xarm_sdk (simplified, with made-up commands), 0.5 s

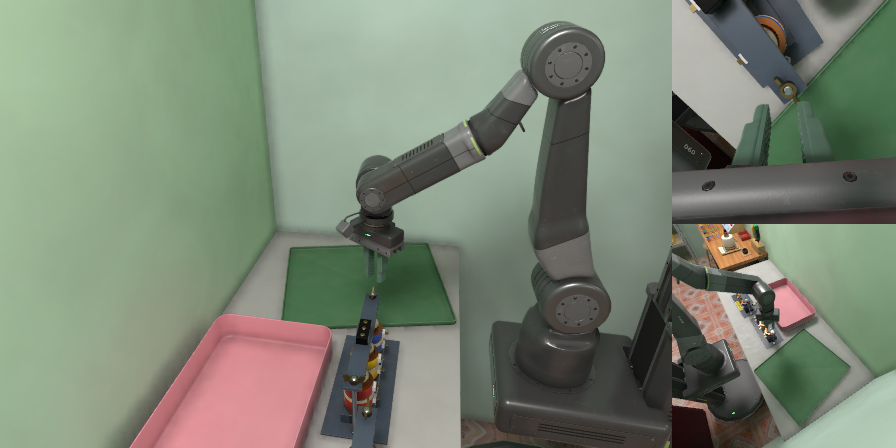R 436 -43 202, 0 0 -100, 85 -52 0, 22. Base. Camera 313 818 795, 21 -86 -48, -97 -22 -3
arm.set_servo_cartesian([436.2, -42.8, 202.5, 179.9, 0.0, 58.4])
arm.set_gripper_position(170)
base.move(0.0, 0.0, 0.0)

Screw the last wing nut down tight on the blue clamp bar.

arm.set_servo_cartesian([347.0, -32.7, 249.4, 180.0, 0.1, 58.4])
arm.set_gripper_position(463)
